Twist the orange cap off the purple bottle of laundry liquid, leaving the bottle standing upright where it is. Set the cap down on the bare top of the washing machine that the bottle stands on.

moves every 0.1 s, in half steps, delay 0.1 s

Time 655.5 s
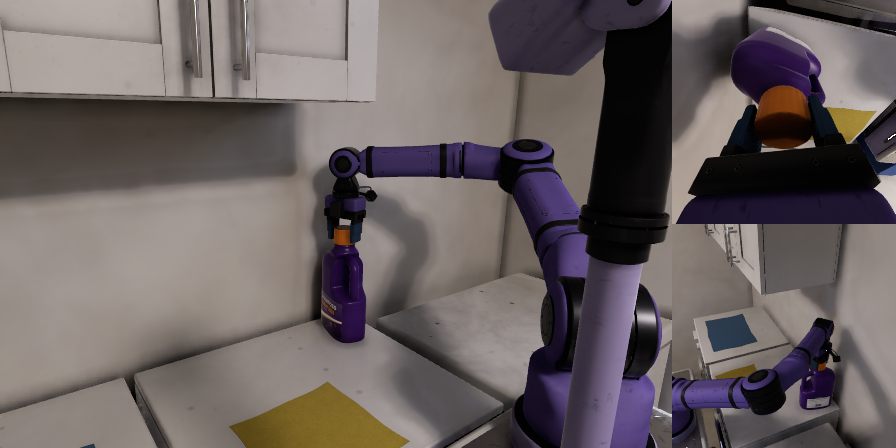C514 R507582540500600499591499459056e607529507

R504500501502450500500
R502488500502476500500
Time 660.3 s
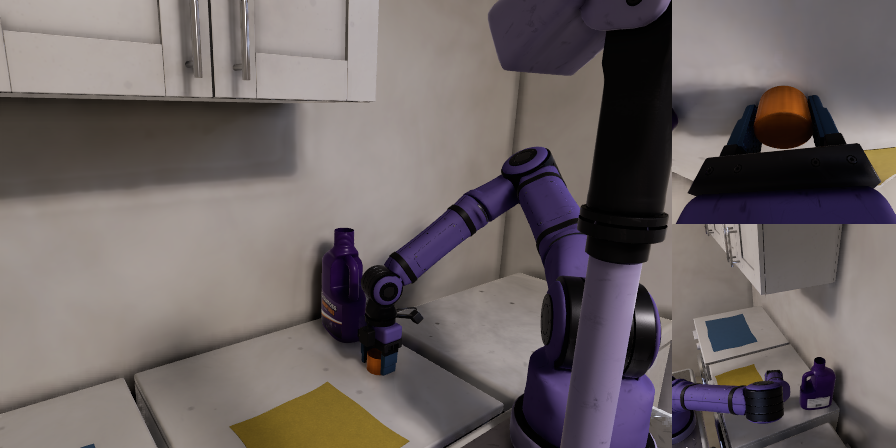C514 R528644492500600500560500420056e612534508

R500498498500500500500
hold
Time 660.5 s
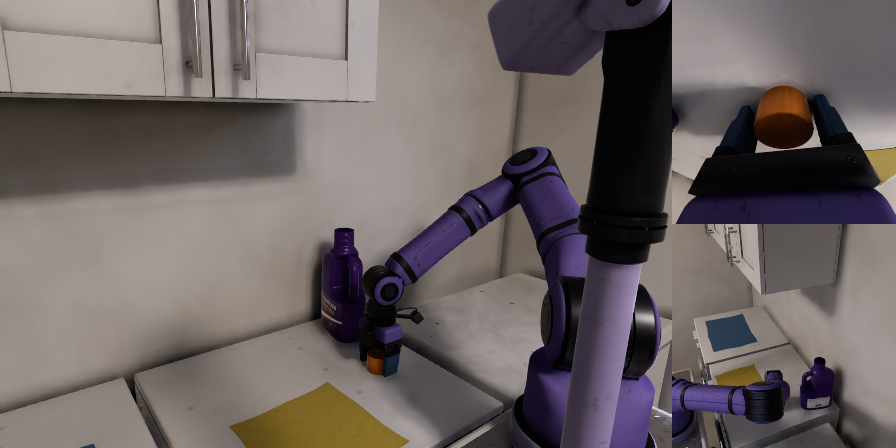C514 R528644492500600500560500420090e612534508

R498494498
R498478498
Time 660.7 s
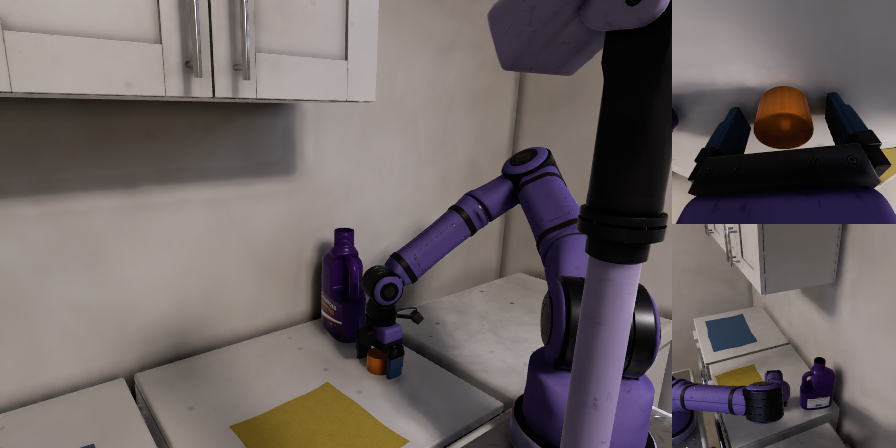C514 R527644492500600500560500420094e612534508

R500460498502500502500
R500442500509500506500
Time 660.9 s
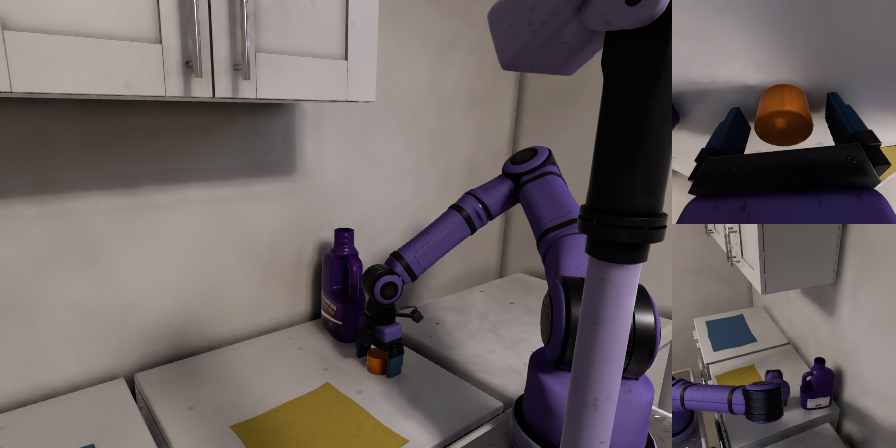C514 R527640492499600500560501420094e614531507

R498434502518500512500
R496436501525500516500
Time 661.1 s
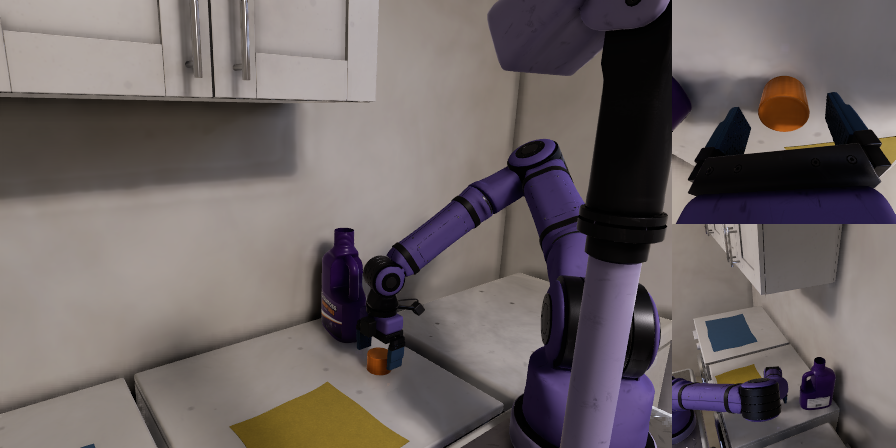C514 R527635492497600505560506420094e616524504

R498442502527500518500
R497450503527500518500
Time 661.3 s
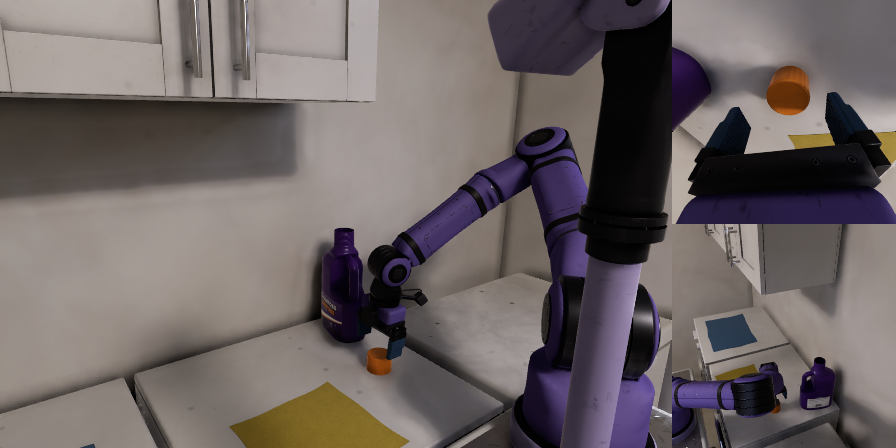C514 R527626492488598517559521422094e618519500

R497456503529500519500
R495462503528500520500
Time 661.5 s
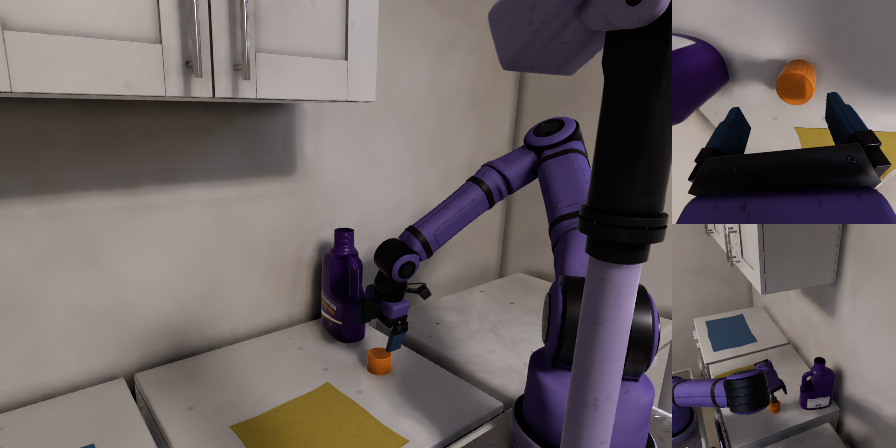C514 R527623493483595525558530424094e621515498

R498466502526500520500
R498476502521500515500
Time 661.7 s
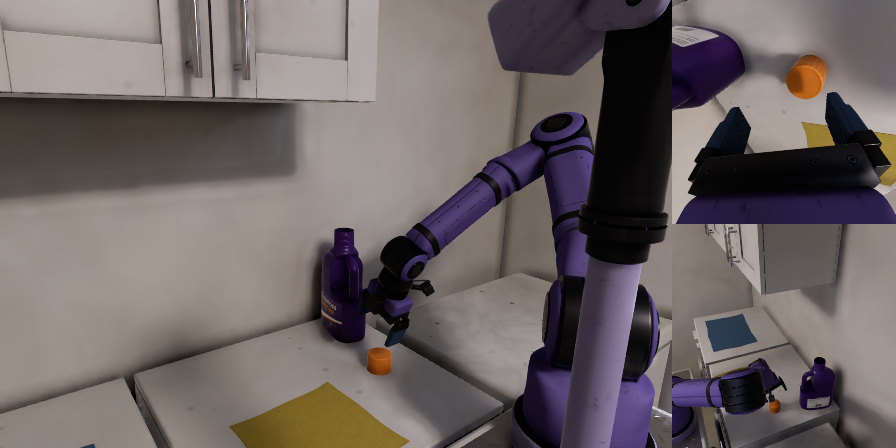C514 R526619494476591535555542428094e624515497

R498482500516500510500
R498490500509500506500
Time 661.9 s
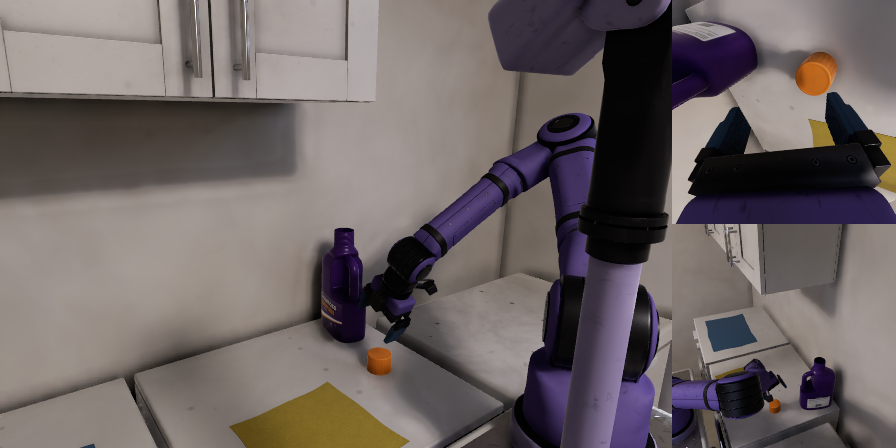C514 R526616494470586542552552432094e625516497

hold
R500498498
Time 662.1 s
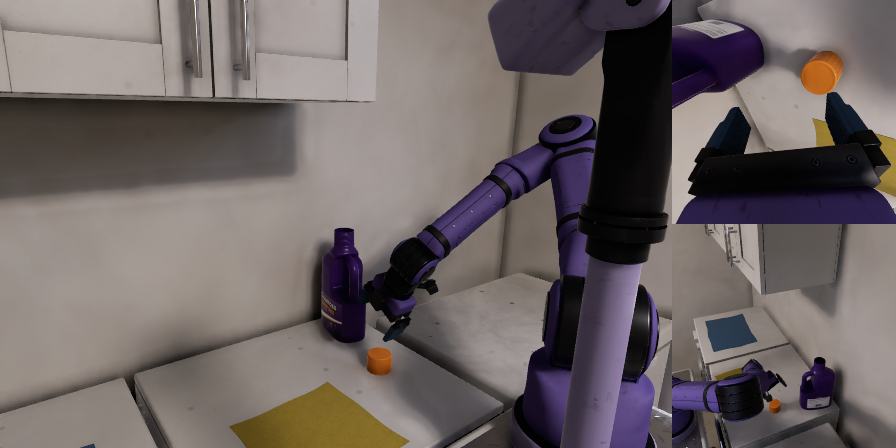C514 R526616494469585543551553432094e626517497

hold
hold
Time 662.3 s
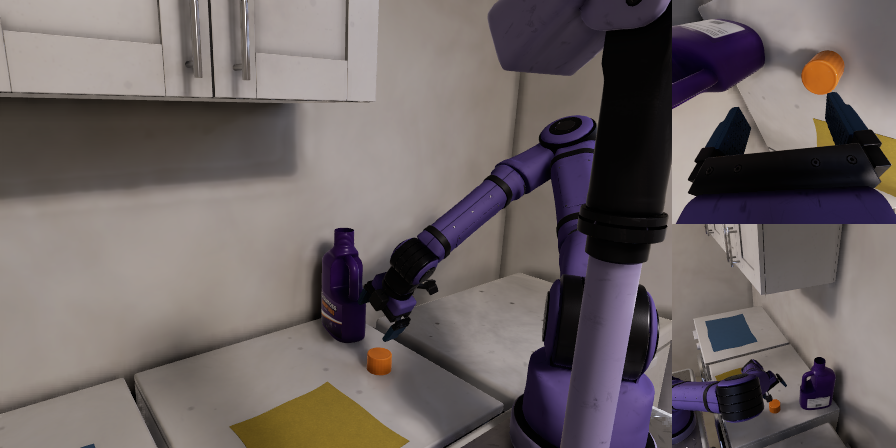C514 R526616494469585543551553432094e626517497

hold
hold
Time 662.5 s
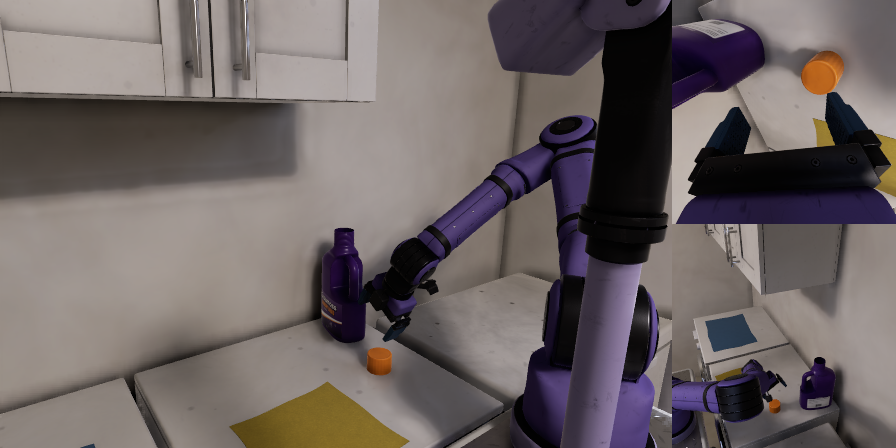C514 R526616494469585543551553432094e626517497

hold
hold
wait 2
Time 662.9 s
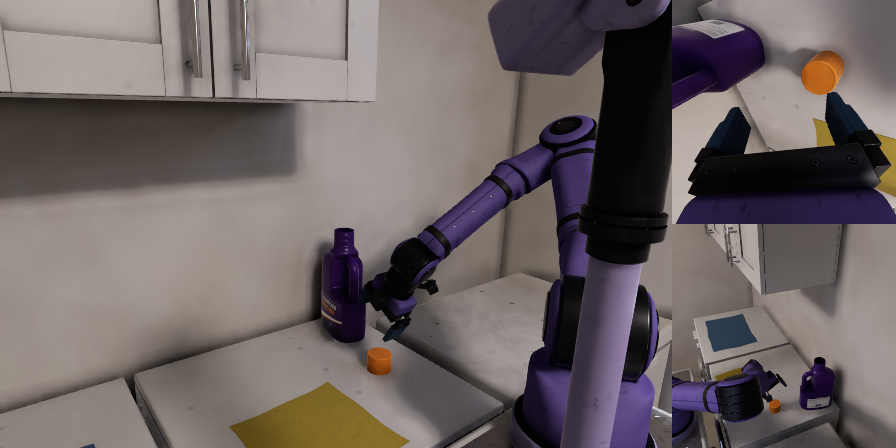C514 R526616494469585543551553432094e626517497

hold
hold
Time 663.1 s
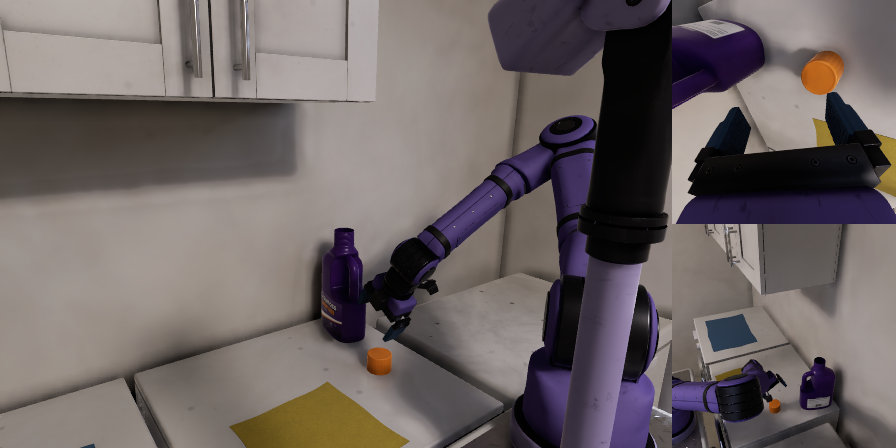C514 R526616494469585543551553432094e626517497

hold
hold
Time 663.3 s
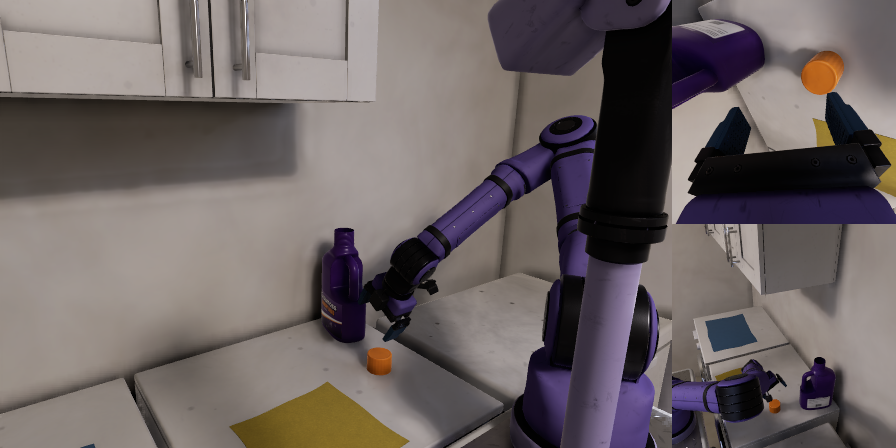C514 R526616494469585543551553432094e626517497

hold
hold
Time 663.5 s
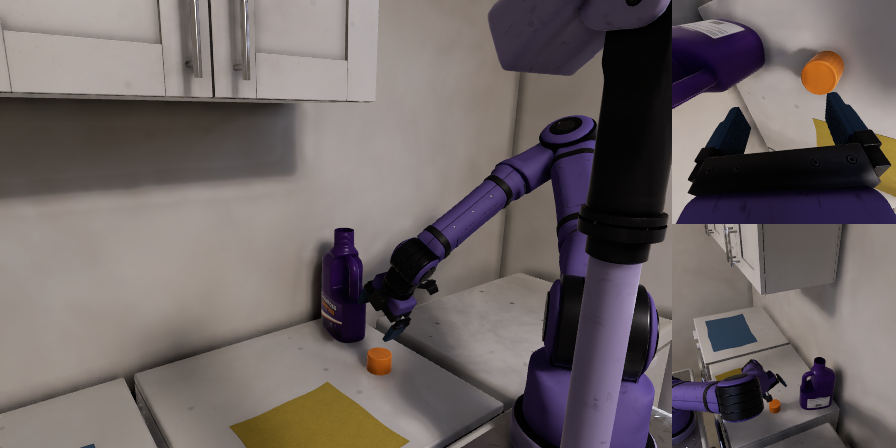C514 R526616494469585543551553432094e626517497

done
